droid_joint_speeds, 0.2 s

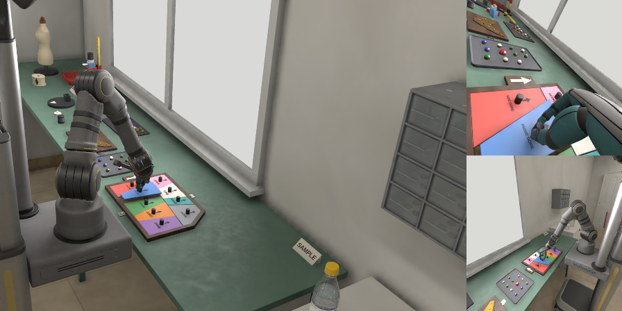R joints -57 26 -27 136 -51 -31 62, 355 252 805, -14 24 -96, 82 57 2, 2, tips 13 30 104, 13 51 105, 6 38 53. Torso joints 511. Base. Camera -314 -1218 1739, 53 73 -44, 83 -55 9

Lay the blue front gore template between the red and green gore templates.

[-0.12, 0.06, -0.09, 0.18, 0.52, -0.30, -0.43, 1.00, 0.000, 0.000, 0.000, 0.000, 0.000, 0.000, 0.000, 0.000, 0.000, 0.000, 0.000, 0.000, 0.00]
